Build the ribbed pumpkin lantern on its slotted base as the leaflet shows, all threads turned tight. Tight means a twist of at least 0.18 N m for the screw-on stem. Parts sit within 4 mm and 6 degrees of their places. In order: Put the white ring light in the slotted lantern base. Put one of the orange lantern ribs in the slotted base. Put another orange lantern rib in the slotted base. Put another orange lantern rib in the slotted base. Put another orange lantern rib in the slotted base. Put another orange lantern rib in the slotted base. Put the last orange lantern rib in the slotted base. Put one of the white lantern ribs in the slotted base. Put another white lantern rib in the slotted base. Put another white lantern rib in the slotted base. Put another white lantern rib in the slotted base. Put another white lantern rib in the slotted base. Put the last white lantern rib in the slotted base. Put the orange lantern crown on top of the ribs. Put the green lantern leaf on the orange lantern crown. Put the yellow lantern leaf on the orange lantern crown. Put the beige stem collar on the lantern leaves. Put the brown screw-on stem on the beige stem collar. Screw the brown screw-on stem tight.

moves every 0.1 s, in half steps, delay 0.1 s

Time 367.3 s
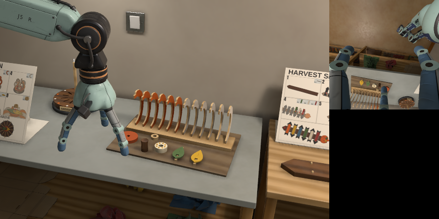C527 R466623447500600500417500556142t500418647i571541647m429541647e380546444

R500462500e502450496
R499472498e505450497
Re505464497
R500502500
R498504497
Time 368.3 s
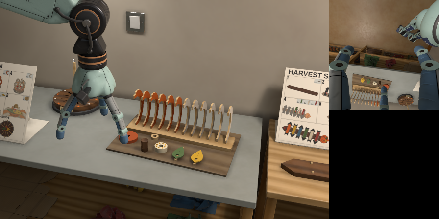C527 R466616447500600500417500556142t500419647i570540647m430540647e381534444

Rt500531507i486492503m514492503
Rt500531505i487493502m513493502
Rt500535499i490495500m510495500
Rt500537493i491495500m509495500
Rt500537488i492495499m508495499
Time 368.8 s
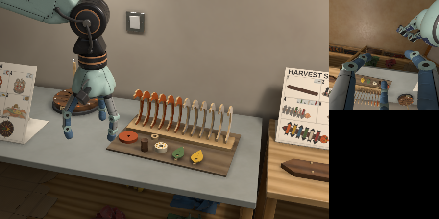C527 R466616447500600500417500556088t500464653i552530650m448530650e381534444

Rt500534482i493496498m507496498
Rt500531478i494496498m506496498
Rt500526476i494496498m506496498
Rt500520479
Rt500516481
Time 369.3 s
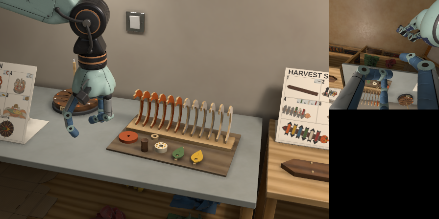C527 R466616447500600500417500556057t500516623i541524647m459524647e381534444

Rt500509483
R503496505503504501500t500505489
R507496512505508501500t500501494
R515522521510514501500t500500495
R524552532515520502500
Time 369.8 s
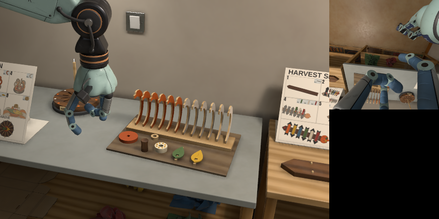C527 R467616449499600503420498560064t500528603i540523647m460523647e382534444

R532576542521526504500
R532590546524528505500
R532596546524530505500
R532594546523530507500
R531592544523530507500t500500501
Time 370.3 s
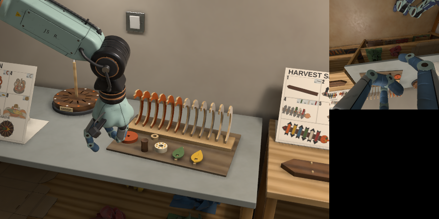C527 R475639461497598522438481576063t500528599i540523647m460523647e396538444

R531594544523528507500
R532594546524528509500t500500502
R534594545523528512500
R534596545523528512500t500500502
R533596548524528513500
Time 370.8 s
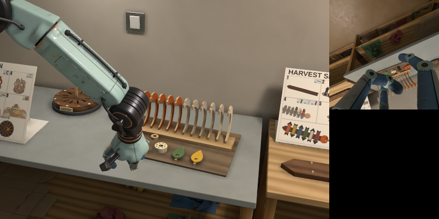C527 R483664474496591542462459583063t500528601i540523647m460523647e417549446

R532594546523526515500
R532592546523526515500
R529582541520522514500
R525570534517518513500
R517552525515514510500
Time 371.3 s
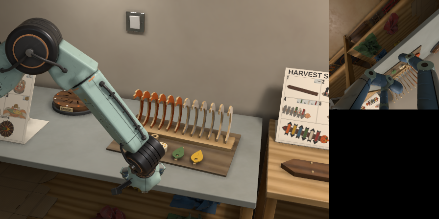C527 R491688486495580559489440580063t500528602i540523647m460523647e436569447

R512532516510510506500
R507516508
hold
hold
hold
B501500501
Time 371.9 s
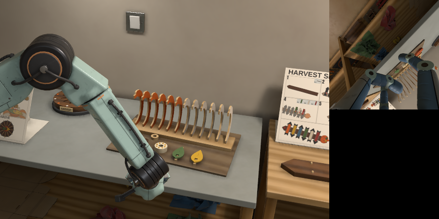C527 R494694489496576564496436576063t500528602i540523647m460523647e442577448

B507497508
B519492520
R504502502 B532487534
B543484546
B552481554
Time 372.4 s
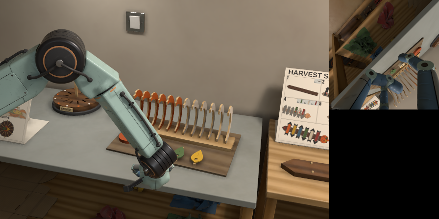C527 R498694504492576564490435576063t500528602i540523647m460523647e448577457

B556480558
B557480560
B552482556
B546483550
B535487538
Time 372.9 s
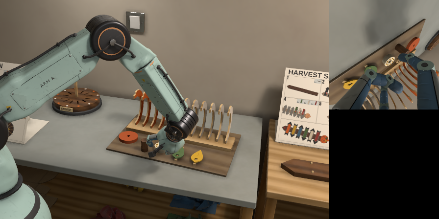C527 R505694552478577560474436572063t500528602i540523647m460523647e467577494

B523491525
B510496511
hold
hold
hold
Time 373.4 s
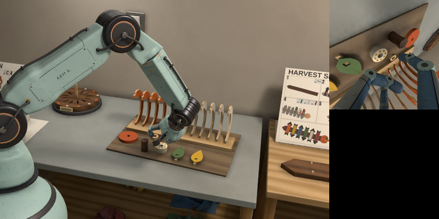C527 R505694565474577559469436570063t500528602i540523647m460523647e471577509

hold
hold
hold
hold
hold
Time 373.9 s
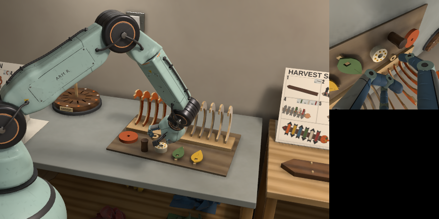C527 R505694565474576559469436570063t500528602i540523647m460523647e471577509

hold
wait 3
R500516498500490500500
R500532498500480500500
R500540498500480500500
R500542498500486500500
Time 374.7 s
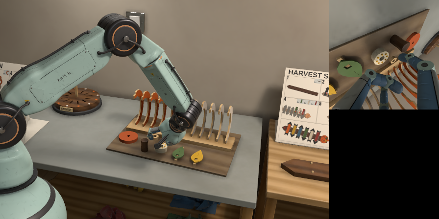C527 R505697564470576557464436568063t500528602i540523647m460523647e473581509

R500538500
R500530500
R500516500
hold
R500500500
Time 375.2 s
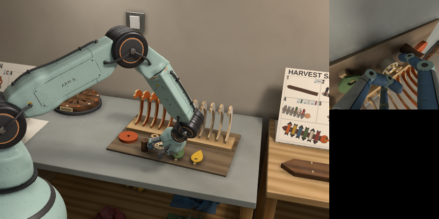C527 R505706564466576555460435565063t500528602i540523647m460523647e477588511

hold
Ri492496499m508496499
Ri496498502m504498502
Ri496498502m504498502
Ri496498502m504498502
Ri496498502m504498502
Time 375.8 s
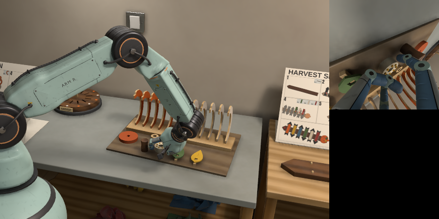C527 R505706564466576555460435565057t500528602i535520649m465520649e477588511

Ri496498501m504498501
Ri495497501m505497501
Ri494496500m506496500
Ri494496500m506496500
Ri493496499m507496499
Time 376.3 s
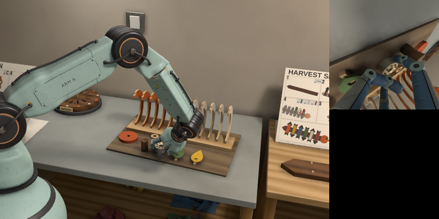C527 R505706564466576555460435565048t500528602i529517650m471516650e477588511

Ri493497499m507497499
hold
Rm507498499
R500500500
R500492500
R500482500
R500474500
R500470500
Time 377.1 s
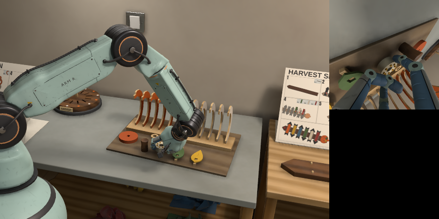C527 R505704564466576555460435565046t500528602i529514651m471515651e476587510

R500480500
hold
hold
hold
R493484505
R486466511500498500500
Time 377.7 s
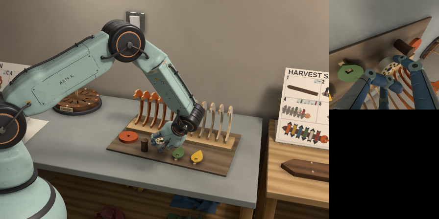C527 R505700564466576555460436565046t500528602i529514651m471515651e475584510

R475458517500494498500
R464458525500492498500
R448452536502492500500
R433448545502490500500
R426446550502486498500
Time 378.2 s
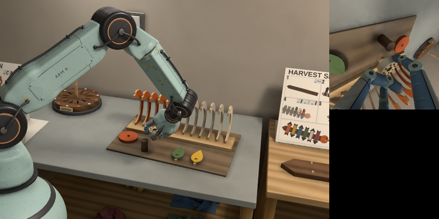C527 R496689570465577554457436563046t500528602i529514651m471515651e467574512

R423448555502484498500
R421452555502486498500
R423456557502486498500
R427460556502486498500
R431464556500488500500
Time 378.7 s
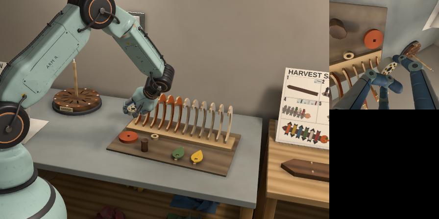C527 R475675585460577550447437556046t500528602i529514651m471515651e452563518

R432464559500488500500
R430466564502488500500
R429466568502488500500
R430466572500490500500
R432466574500490502500
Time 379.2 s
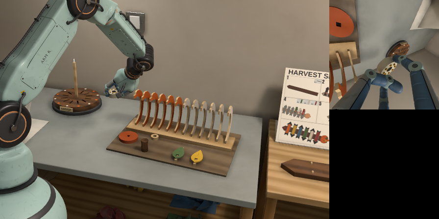C527 R456666602456578545440437549046t500528602i529514651m471515651e441560524

R431468576500490502500
R433470576500490502500
R433470578500490502500
R435470579498490502500
R434470581498490502500
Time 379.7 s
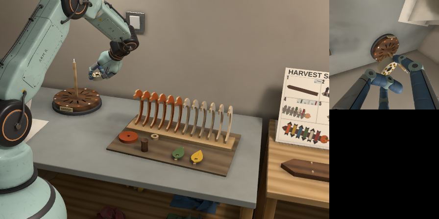C527 R438657622451578540436437544046t500528602i529514651m471515651e432563532

R434472583500492502500
R438474581500492502500
R436474581501492504500
R438476581499492504500
R446482571498494502500
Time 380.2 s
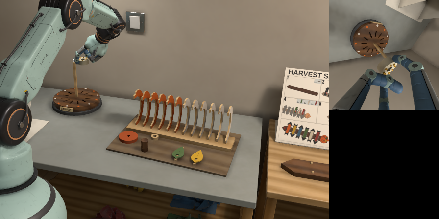C527 R420650645446577534434437539046t500528602i529514651m471515651e426575545

R456490559500494502500
R469498542
R482508526
R492508512502500502500
R499508504
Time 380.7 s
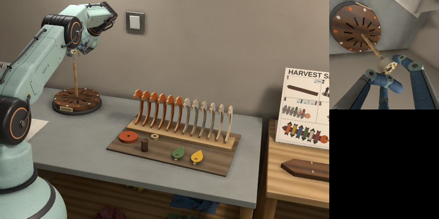C527 R409648658444577531433436537046t500528602i529514651m471515651e423593555

hold
R502504500
R500502500
R500502500
hold
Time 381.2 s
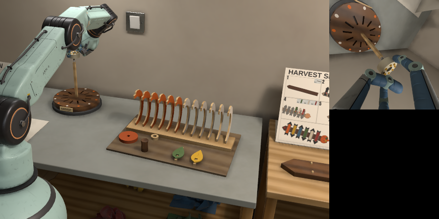C527 R409650659444577531433436537046t500528602i529514651m471515651e423594555

hold
hold
R498512498
R494524499498500502500
R496530499
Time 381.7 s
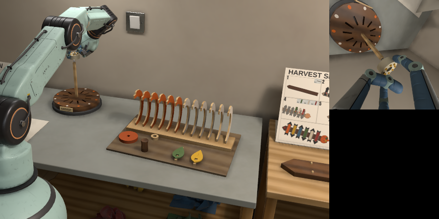C527 R409652659444576531433436537046t500528602i529514651m471515651e423594555

R498536500
R500546500
R500560500
R500570502
R500574502
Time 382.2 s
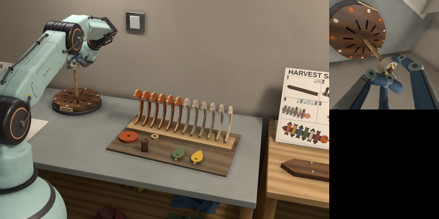C527 R408665659443576531433435537046t500528602i529514651m471515651e423598557

R500576500
R500576500
R502576500
R502576500
R500562502
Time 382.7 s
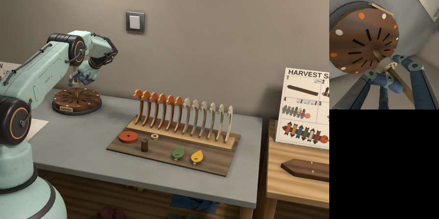C527 R408686659443576530433435537045t500528602i529514651m471515651e423609559

R500550500
R500536500
R500524500
R500514500
hold
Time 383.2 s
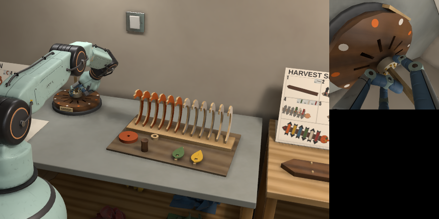C527 R408696659443576531433435537046t500528602i529514651m471515651e424618560

hold
hold
R500500498
R499500496
hold
hold
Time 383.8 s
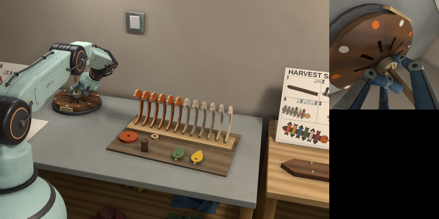C527 R408697658443576531433435537046t500528602i529514651m471515651e424617560

hold
Ri493498496m507498496
Ri481492495m519491495
Ri481493495m519492495
hold
Ri483497496m519496495
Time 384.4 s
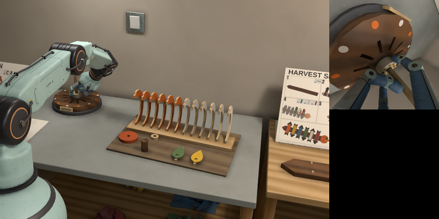C527 R408696658443576531433435537043t500528602i528511650m472512650e424617560

hold
hold
hold
hold
R500498488500494500500
R498500476500488498500
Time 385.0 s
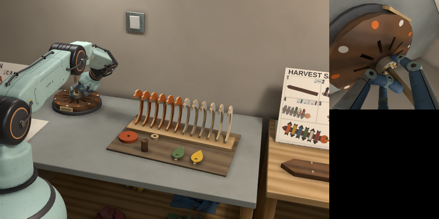C527 R408697658443576531433435537043t500528602i528511650m472512651e424617560

R496500468500484498500
R497498462500482500500i490497497m525493493
R499498460498482500500i497497499m529492492
R501500459498482500500i500498499
R503502459498482500500i492497497m532495493
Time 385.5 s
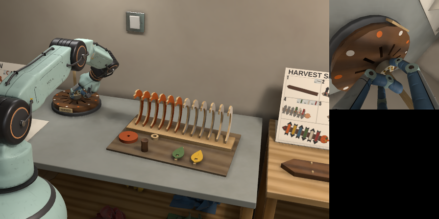C527 R408696652440577524429436528045t500528602i517510649m458513652e425613560

R504502457498480500500
R504502457498480500500
R499502460498480500500
R496502466498482500500m522503496
R507500472500484500500
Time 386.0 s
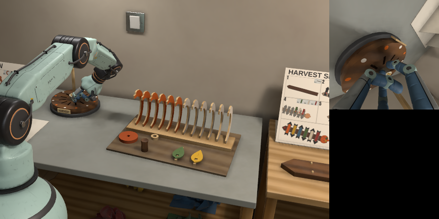C527 R410696642437577515426436518023t500528602i510508646m484508647e427610558

R510502480500486500500
R508502486500488500500
R500506502
R496508513
Rt500500499
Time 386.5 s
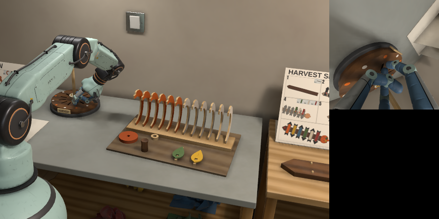C527 R411697638436577508424436509018t500528603i510508646m490507645e428611558

R501502504t500500498
R500500502
hold
Rt500500501
hold
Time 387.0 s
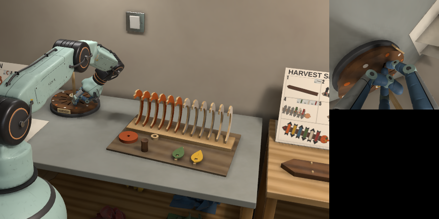C527 R411698640436577508424436510019t500528602i510508646m490507645e428614559

Rt500500502
hold
R500498500
R502488510
R504478520t500500498
R505478526500508500500
R505484528500518500500
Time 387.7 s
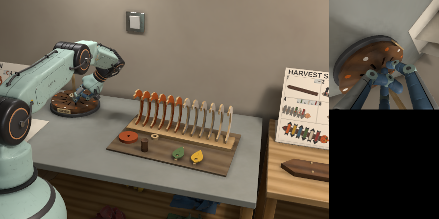C527 R411695642436577508424436510019t500528602i510508646m490507645e428616559

R505488529500528500500
R506492531500532500500
R505494528502530500500t500500501
R504496520502522500500t500500502
R502496512500512500500
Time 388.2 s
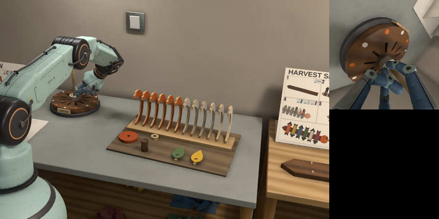C527 R413692650440577524429436528019t500528601i510508646m490507645e427611559

hold
R500500502500502500500
R500500500t500500498
hold
Ri510504501m490505501
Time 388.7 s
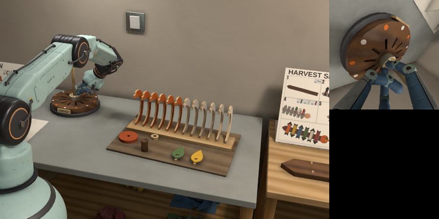C527 R413692651441577526430436531019t500528602i510508646m490507645e427609558

Ri511504500m489505501
Ri511505500m489506500
Rt500500501i512506501m487507501
Rt500500502i513508501m487507501
Ri514508501m486508501
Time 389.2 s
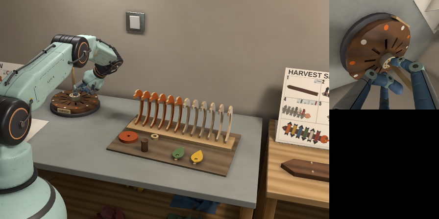C527 R413692651441577526430436531040t500528601i524514646m476514646e427609558

Ri513507500m487507500
hold
hold
hold
hold
hold
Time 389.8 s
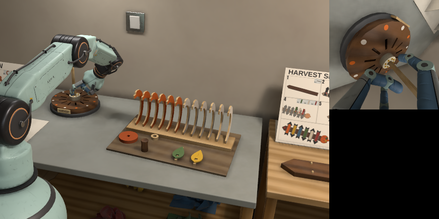C527 R413692651441577526430436531062t500528603i539522647m461522647e427609558

R492508503
R487518506
R483524509
R483522509
R485518509
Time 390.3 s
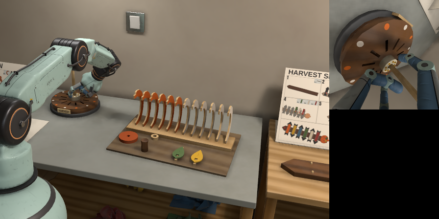C527 R410696653441577526430436531063t500528603i539522647m461523647e426613559

R487518506
hold
hold
hold
Ri486492500m513492500
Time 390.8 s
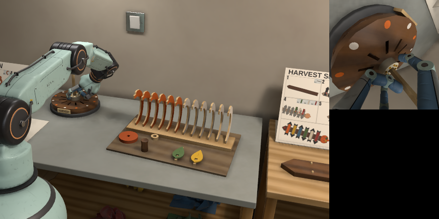C527 R408698654441577526430436531063t500528603i539522647m461523647e424616560

hold
Rm513493500
Ri493496499
R500502500i489495498m509496499
Ri485493497m513495498
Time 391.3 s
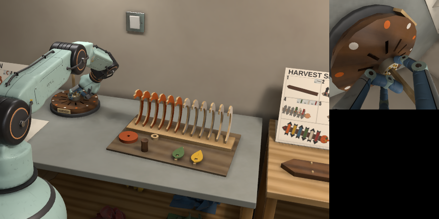C527 R408698654441577526430436531047t500528603i529516647m471516648e424616560

Ri482493495m516494496
Ri480493494m519493494
Ri479493493m521493493
Ri478494493m522494493
R502504500500500500500
hold
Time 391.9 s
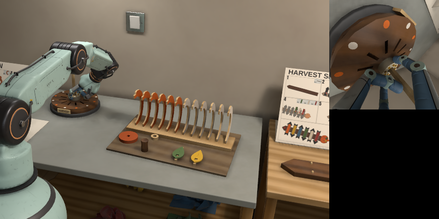C527 R408698654441576526430435531045t500528603i528515648m472514648e424616560

hold
R501504492500496500500
R501504486500492500500
R501504482500490498500
R500504480500490498500i497499498m508500497
R500504478498490500500i498498496m512499496
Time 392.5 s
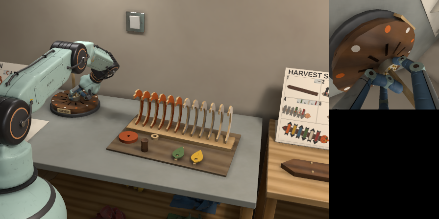C527 R408698652440576524429435527045t500528603i524515648m469516649e425615560

R500502476498488500500i503499497m518499495
R498502476500488500500i504500500m520498496
R496502476500490500500i503501502
R492502481498492500500i501501502
hold
